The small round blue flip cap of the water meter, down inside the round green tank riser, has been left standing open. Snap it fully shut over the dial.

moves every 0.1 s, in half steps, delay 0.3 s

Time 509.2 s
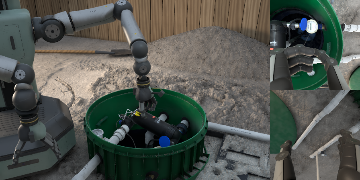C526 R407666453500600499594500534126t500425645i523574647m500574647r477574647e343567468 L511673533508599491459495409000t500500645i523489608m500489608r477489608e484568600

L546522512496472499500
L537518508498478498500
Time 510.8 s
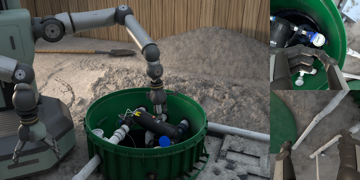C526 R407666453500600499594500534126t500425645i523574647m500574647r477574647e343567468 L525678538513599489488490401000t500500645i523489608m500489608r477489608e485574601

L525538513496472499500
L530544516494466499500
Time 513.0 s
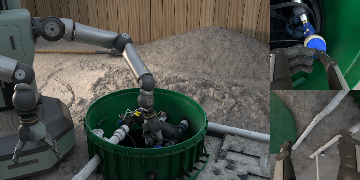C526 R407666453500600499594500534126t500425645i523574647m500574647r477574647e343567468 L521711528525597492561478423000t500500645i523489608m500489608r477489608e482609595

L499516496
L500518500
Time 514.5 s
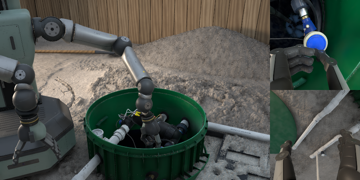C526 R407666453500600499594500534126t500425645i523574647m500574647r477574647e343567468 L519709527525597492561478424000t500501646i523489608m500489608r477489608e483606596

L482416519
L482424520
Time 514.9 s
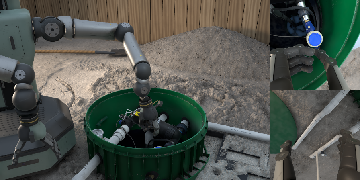C526 R407666453500600499594500534126t500425645i523574647m500574647r477574647e343567468 L516689530525597492561478424000t500500645i523489608m500489608r477489608e485586600

L497484505
hold
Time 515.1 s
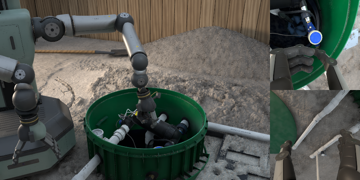C526 R407666453500600499594500534126t500425645i523574647m500574647r477574647e343567468 L514681533525596492561478424000t500500645i523489608m500489608r477489608e485577601

hold
hold
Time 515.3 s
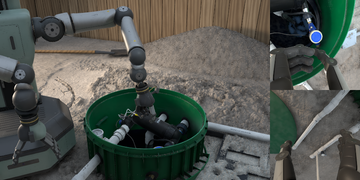C526 R407666453500600499594500534126t500425645i523574647m500574647r477574647e343567468 L513677534525597492561478424000t500500645i523489608m500489608r477489608e484573602

hold
Lt500504501i500499504m500499504r500499504
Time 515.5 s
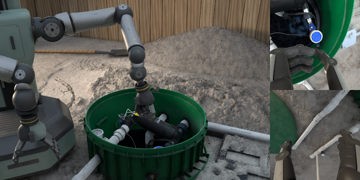C526 R407666453500600499594500534126t500425645i523574647m500574647r477574647e343567468 L513677534524597492561478424000t500500645i523489608m500489608r477489608e484573602

Lt500522506i500490521m500491521r500491521
Lt500545508i500466537m500467537r500467537
Lt500557503i500450532m500451532r500451533
Lt500552496i500449515m500449515r500449515
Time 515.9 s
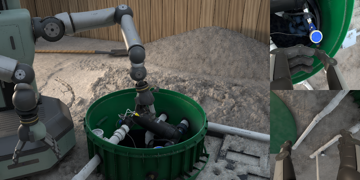C526 R407666453500600499594500534126t500425645i523574647m500574647r477574647e343567468 L513677534524597492561478424000t500502646i523489612m500488612r477488611e484574602

Lt500536493
Lt500523492m500486498
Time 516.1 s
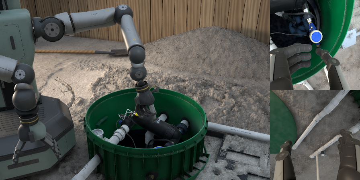C526 R407666453500600499594500534126t500425645i523574647m500574647r477574647e343567468 L513677534524597492561478424041t500527653i523468640m500468640r477469640e484574602

Lt500512495i500495499m500496499r500495499
hold
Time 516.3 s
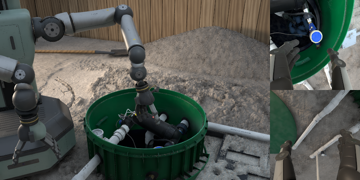C526 R407666453500600499594500534126t500425645i523574647m500574647r477574647e343567468 L513677534524597492561478424107t500559651i523434648m500434648r477435648e484574602

hold
hold
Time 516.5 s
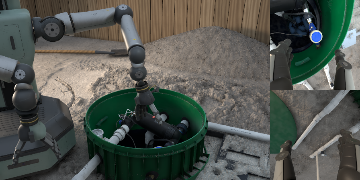C526 R407666453500600499594500534126t500425645i523574647m500574647r477574647e343567468 L513677534524597492561478424126t500571647i523427647m500427647r477428647e484574602

hold
hold
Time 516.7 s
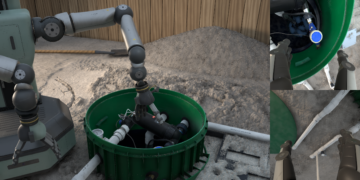C526 R407666453500600499594500534126t500425645i523574647m500574647r477574647e343567468 L513677534524597492561478424126t500575645i523425647m500426647r477426646e484574602

hold
hold
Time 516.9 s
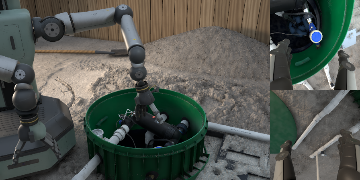C526 R407666453500600499594500534126t500425645i523574647m500574647r477574647e343567468 L513677534524597492561478424126t500575645i523425647m500426647r477426646e484574602

hold
hold
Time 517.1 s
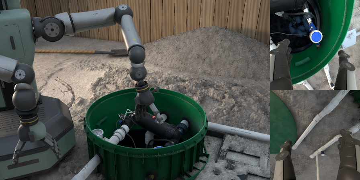C526 R407666453500600499594500534126t500425645i523574647m500574647r477574647e343567468 L513677534524597492561478424126t500576645i523425647m500426647r477426646e484574602

hold
hold
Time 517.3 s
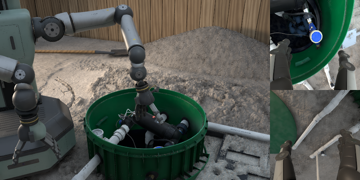C526 R407666453500600499594500534126t500425645i523574647m500574647r477574647e343567468 L513677534524597492561478424126t500576645i523425647m500426647r477426646e484574602

hold
hold
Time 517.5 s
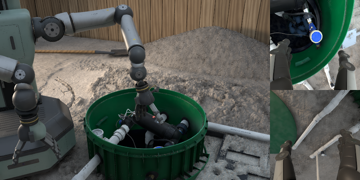C526 R407666453500600499594500534126t500425645i523574647m500574647r477574647e343567468 L513677534524597492561478424126t500576645i523425647m500426647r477426646e484574602

done
